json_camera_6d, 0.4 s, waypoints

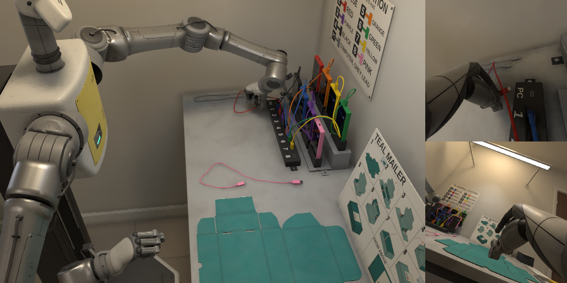R -139 277 1109, 83 6 55, 43 -70 -57, 9, tips 17 33 122, 18 68 124, 7 47 81, -11 44 71. L 185 -145 1695, 8 74 67, 65 47 -60, 0, tips 19 -44 122, 20 -58 123, 7 -47 71, -11 -45 63. Base. Camera 1025, -4 -76 -65
{"right": {"position": [-0.139, 0.277, 1.109], "rotation": [-0.349, -0.714, 0.607, 0.431, -0.697, -0.573], "gripper": 0.009, "thumb": [0.017, 0.033, 0.122], "index": [0.018, 0.068, 0.124], "middle": [0.007, 0.047, 0.081], "ring": [-0.011, 0.044, 0.071]}, "left": {"position": [0.185, -0.145, 1.695], "rotation": [0.754, -0.487, 0.441, 0.652, 0.470, -0.595], "gripper": 0.000, "thumb": [0.019, -0.044, 0.122], "index": [0.020, -0.058, 0.123], "middle": [0.007, -0.047, 0.071], "ring": [-0.011, -0.045, 0.063]}, "base": [0.000, 0.000, 0.000]}

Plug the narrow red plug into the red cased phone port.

{"right": {"position": [-0.139, 0.277, 1.109], "rotation": [-0.349, -0.714, 0.607, 0.431, -0.697, -0.573], "gripper": 0.009, "thumb": [0.017, 0.033, 0.122], "index": [0.018, 0.068, 0.124], "middle": [0.007, 0.047, 0.081], "ring": [-0.011, 0.044, 0.071]}, "left": {"position": [0.167, -0.177, 1.646], "rotation": [0.555, -0.596, 0.581, 0.805, 0.209, -0.555], "gripper": 0.000, "thumb": [0.022, -0.070, 0.109], "index": [0.025, -0.035, 0.107], "middle": [0.007, -0.047, 0.070], "ring": [-0.011, -0.045, 0.063]}, "base": [0.000, 0.000, 0.000]}
